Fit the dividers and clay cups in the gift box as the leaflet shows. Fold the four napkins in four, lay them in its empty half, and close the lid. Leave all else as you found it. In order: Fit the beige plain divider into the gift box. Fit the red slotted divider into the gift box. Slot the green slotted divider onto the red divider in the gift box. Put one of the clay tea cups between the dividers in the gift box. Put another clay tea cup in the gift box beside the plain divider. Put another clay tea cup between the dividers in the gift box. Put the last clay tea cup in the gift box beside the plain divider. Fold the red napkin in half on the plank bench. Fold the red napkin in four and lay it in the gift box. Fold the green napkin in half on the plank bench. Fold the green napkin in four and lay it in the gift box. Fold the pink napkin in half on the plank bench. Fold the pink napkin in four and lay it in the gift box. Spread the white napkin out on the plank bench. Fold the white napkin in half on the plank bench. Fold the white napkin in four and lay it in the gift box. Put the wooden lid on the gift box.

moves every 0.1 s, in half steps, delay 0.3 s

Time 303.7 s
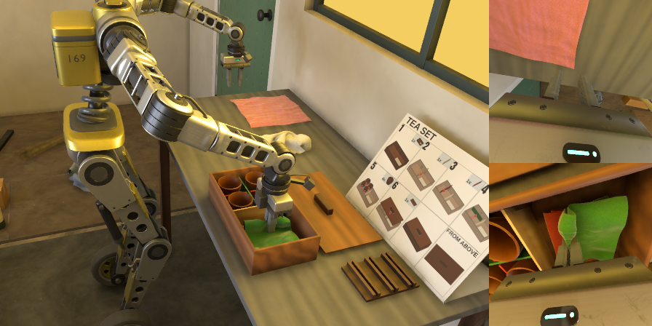C533 R531698475500600500537500407003e470610455 L503688682500600500406500466032e435610691

R498500499
hold
R498500499
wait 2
R500500500498500499510
R499500504498500499507
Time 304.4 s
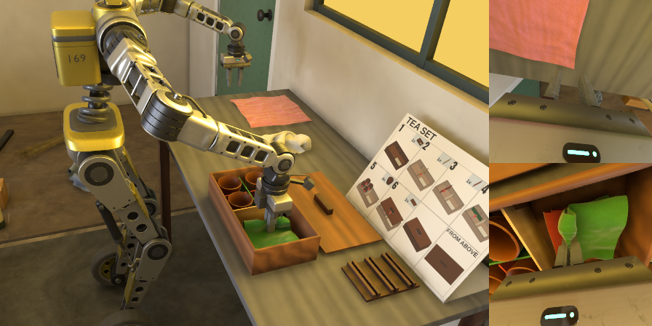C533 R530698475500600500537500407003e470610455 L503688682500600500406500466032e435610691

R497500508500500500506
R497500508
R497500508500500500507
R497500508
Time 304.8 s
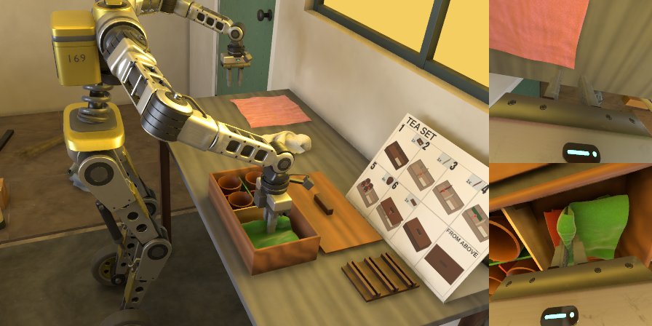C533 R530698476500600499537499407009e470610455 L503688682500600500406500466032e435610691

R497500508500500500507
R497500508
R497500508
hold
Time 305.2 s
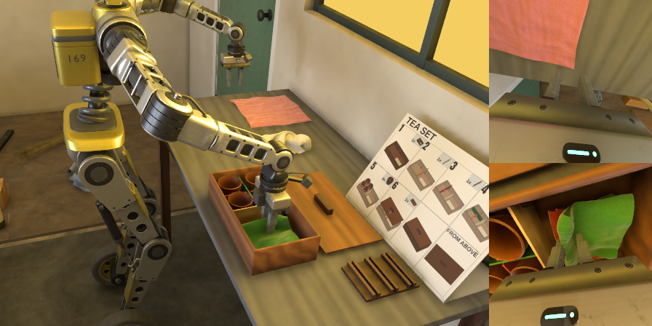C533 R530698478500600499537500407030e470610455 L503688682500600500406500466032e435610691

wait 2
R499500502
R498500506
R497496509
R494492511503500499500
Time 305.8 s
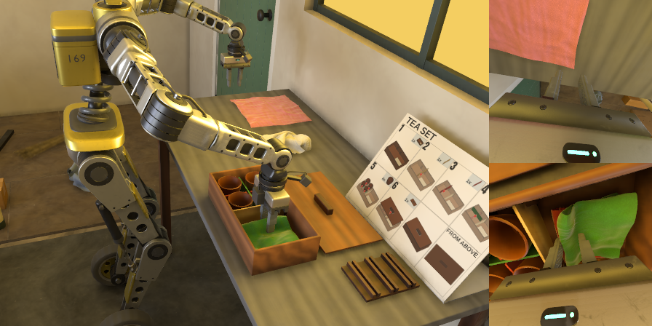C533 R529698478500600499537500407030e470610455 L503688682500600500406500466032e435610691

R496486511
R495480509
R497470508
R500462506
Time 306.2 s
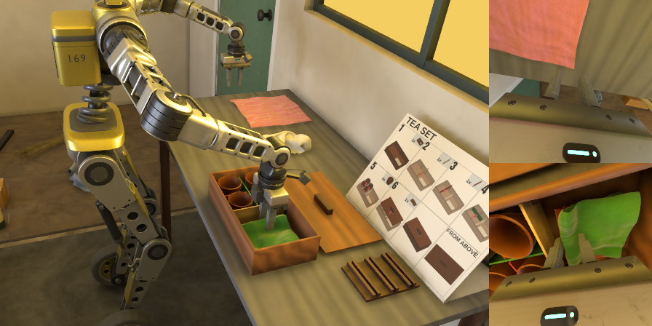C533 R529698480500600500537500407030e469610454 L503688682500600500406500466032e435610691

R501454504
R498450499
R498452499
R500458500
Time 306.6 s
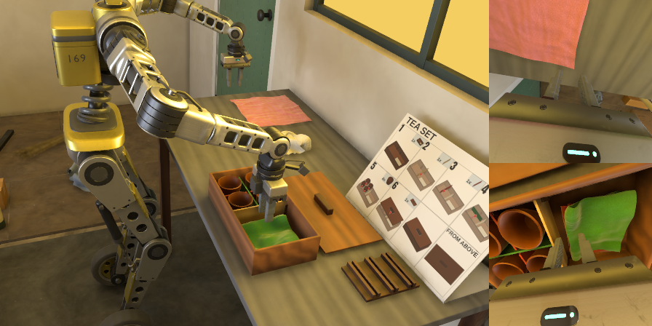C533 R528690482501600501537500407030e467607453 L503688682500600500406500466032e435610691

R502470501
R500482500
R500490500
hold
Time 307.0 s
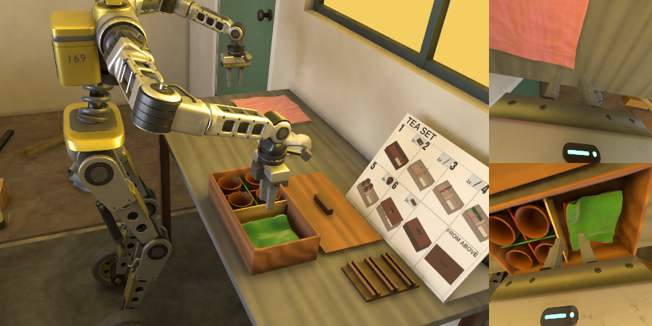C533 R528681482501600501537500407030e465605452 L503688682500600500406500466032e435610691

hold
R500502500
hold
hold
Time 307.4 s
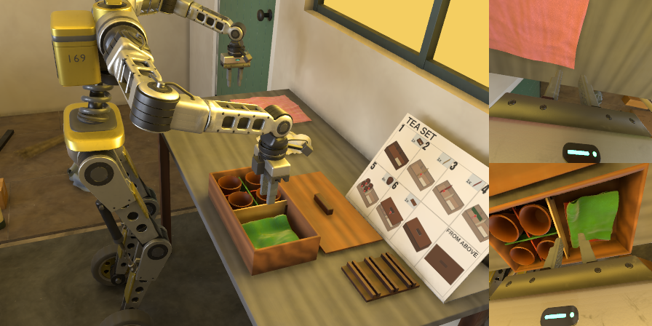C533 R528678482501600501537500407030e465604452 L503688682500600500406500466032e435610691

R501500498500496500500
R501502498500490500500
R501502498500482500500
R501502496500476500540
R502502494500470500540
R502504494500466500540
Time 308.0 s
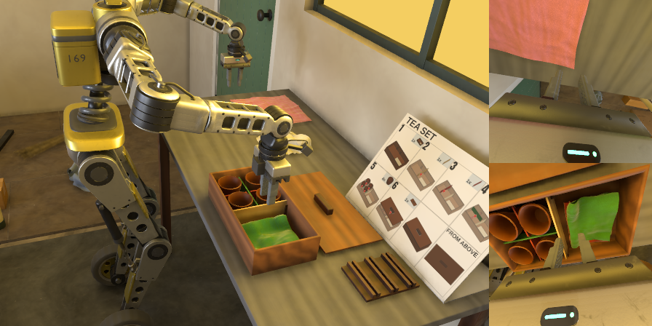C533 R528679482500600501540500408030e465604452 L503688682500600500406500466032e435610691

R502504494500464500520
R503504492500462500500
R503504492500462500500
R502504494500464500500
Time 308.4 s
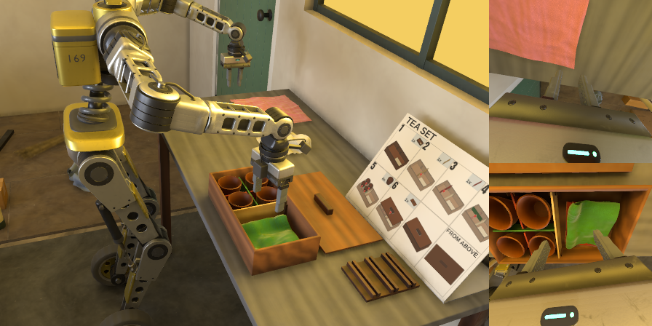C533 R528679481500600501559500419087e465604452 L503688682500600500406500466032e435610691

R502504494500464500500
R500504494499464502500
R500504494499464502500
R502504494500464500500
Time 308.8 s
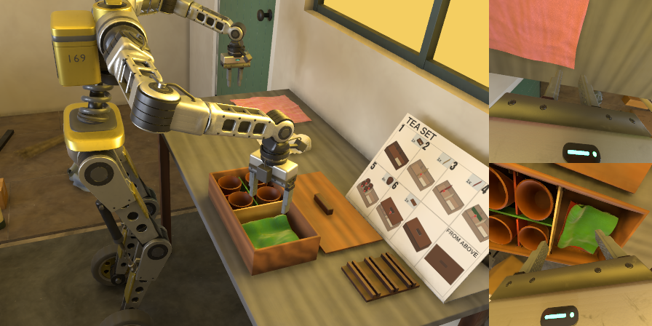C533 R529680479500600501579500439090e465605452 L503688682500600500406500466032e435610691

R502504494501464498500
R503504492500464500500
R503502492500464500500
R502504494500462500500
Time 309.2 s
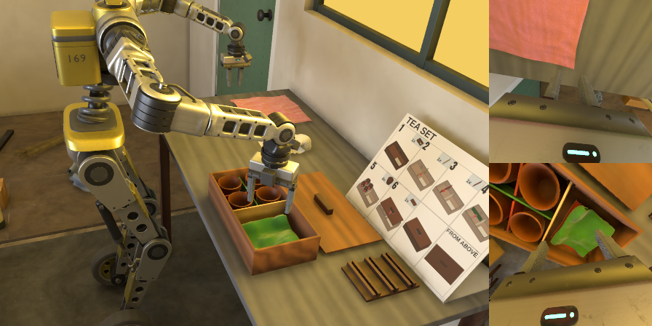C533 R529681478500600500593501463090e465605452 L503688682500600500406500466032e435610691

R502504494500462500500
R502504494500464500500
R502504494500464500500
R503504492500464500500
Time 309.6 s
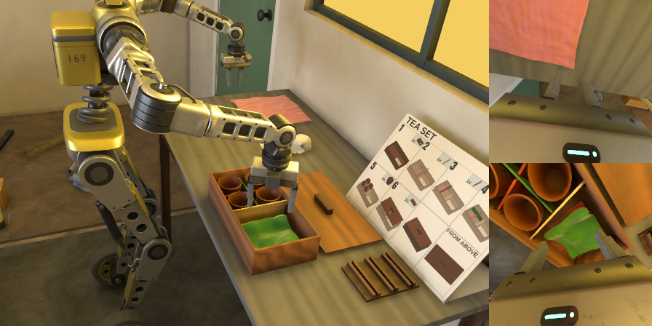C533 R529682476500600500600500494090e465605452 L503688682500600500406500466032e435610691

R503506492500466500500
R502512494500470500500
R501520496500478500500
R499528496500486500500
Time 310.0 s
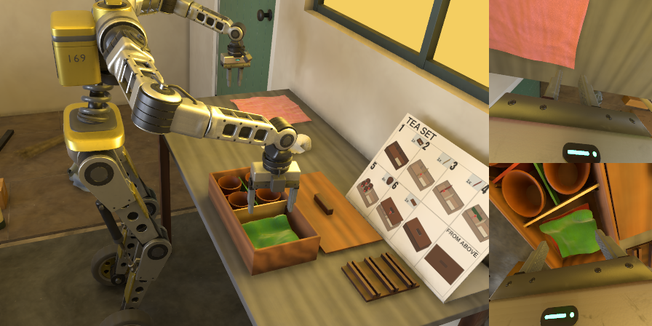C533 R530683475500600500598500519090e465605452 L503688682500600500406500466032e435610691

R499534497
R497536501500498500500
R497534508
R497532509
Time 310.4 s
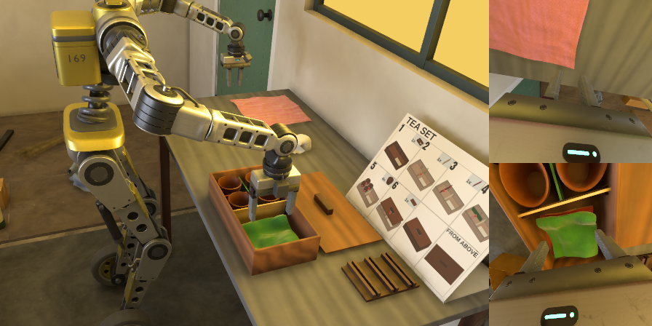C533 R530687474500600500593500536090e466606453 L503688682500600500406500466032e435610691

R494528511
R493526514
R494524517
R495520515
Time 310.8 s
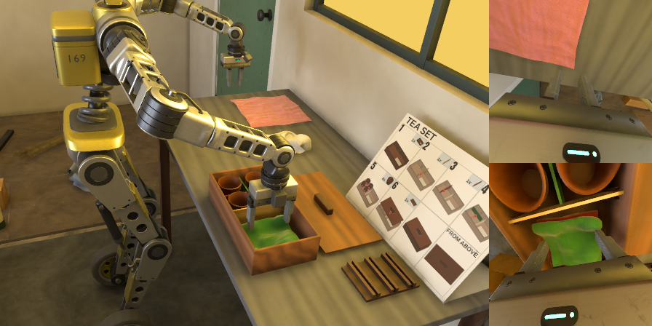C533 R530694475500600500593500536090e468609454 L503688682500600500406500466032e435610691

R496514511
R497506509
R497494508
R496480505
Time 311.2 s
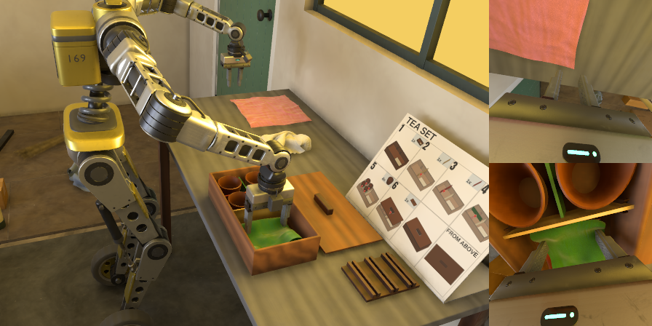C533 R528700478500600500593500536090e469611454 L503688682500600500406500466032e435610691

R499464502
R499454502500500500490
R499446502500500500470
R499444502
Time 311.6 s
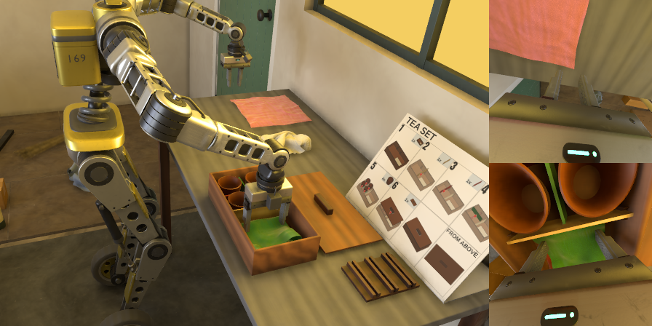C533 R528699480500600500593500537090e469610454 L503688682500600500406500466032e435610691

R500448500
R499456502
R500468500
R502478501
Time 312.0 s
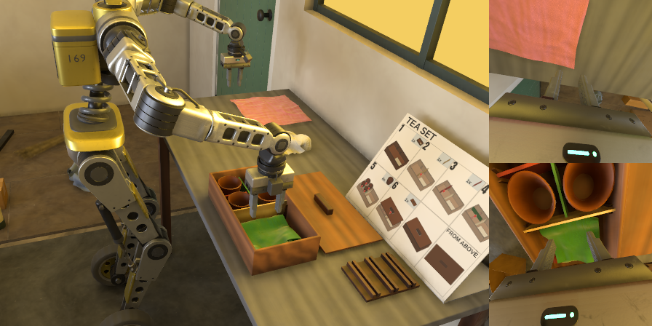C533 R527687480500600500593500536060e466606453 L503688682500600500406500466032e435610691

hold
R500498500
hold
hold
